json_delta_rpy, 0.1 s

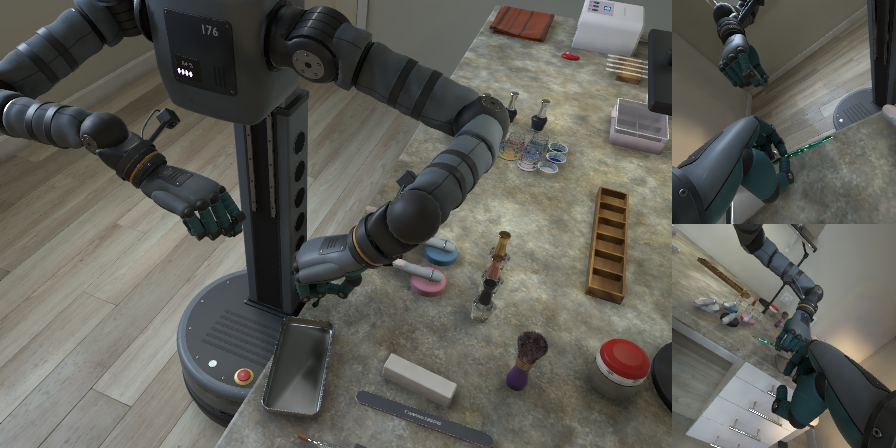R 311 148 83, 2 40 -92, 3 92 40, 7, tips 18 32 106, 18 62 108, 7 44 74, -10 41 66, -22 39 60. L 312 312 43, -2 -4 -100, -14 99 -4, 0, tips 18 -37 106, 20 -54 108, 6 -43 69, -10 -41 61, -21 -40 55. Camera 806 523 639, -70 -28 -65, -40 92 4

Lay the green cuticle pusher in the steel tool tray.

{"right": {"position": {"x": 0.4, "y": -0.1, "z": -0.1}}, "left": {"position": {"x": 7.7, "y": 1.1, "z": -0.3}, "rotation": {"roll": 0.2, "pitch": 0.3, "yaw": 0.8}, "thumb": {"thumb_x": 0.1, "thumb_y": -1.1, "thumb_z": -1.0}, "index": {"index_x": 0.3, "index_y": 1.1, "index_z": -1.3}}}
